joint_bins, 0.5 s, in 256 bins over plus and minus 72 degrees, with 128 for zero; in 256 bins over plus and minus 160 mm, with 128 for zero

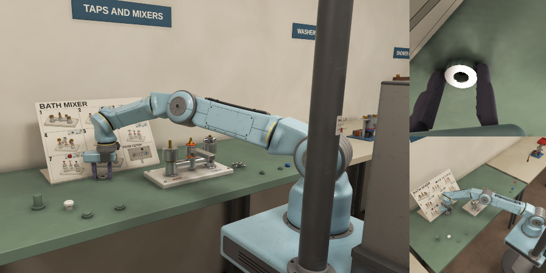R joints -21 74 17 36 -42 85 -146, 710 308 16, 0 0 -100, -46 -89 0, 39. Torso joints 532. Base. Camera -381 664 397, 80 -57 -21, -58 -82 1

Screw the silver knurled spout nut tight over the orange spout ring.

128 128 128 128 128 128 128 1 128 128 128 128
